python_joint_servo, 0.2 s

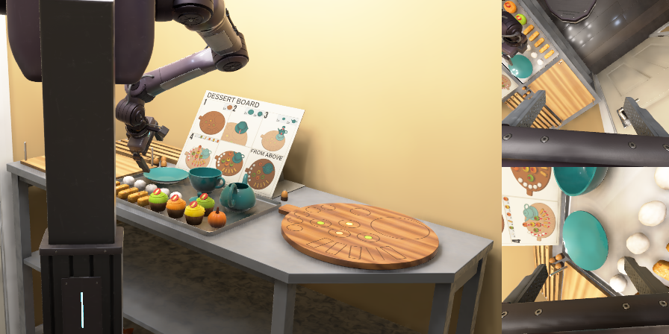R joints 60 28 -100 87 -52 -67 75, 528 -155 123, 59 -32 -74, -65 35 -67, 108. L joints 150 19 -137 84 -81 56 135, 512 190 591, 0 0 -100, 0 100 0, 110. Torso joints 910. Base. Camera -1384 -116 665, 94 -17 -29, -16 -99 5
right.servo_j([1.043, 0.491, -1.749, 1.525, -0.913, -1.172, 1.312])
right.gripper.move(0.108)
left.servo_j([2.611, 0.331, -2.394, 1.458, -1.411, 0.978, 2.353])
left.gripper.move(0.110)
torso.move(0.910)
base.move(0.000, 0.000, 0.000)

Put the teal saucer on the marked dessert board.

right.servo_j([1.050, 0.428, -1.881, 1.416, -0.758, -1.113, 1.280])
right.gripper.move(0.068)
left.servo_j([2.612, 0.331, -2.394, 1.457, -1.411, 0.979, 2.352])
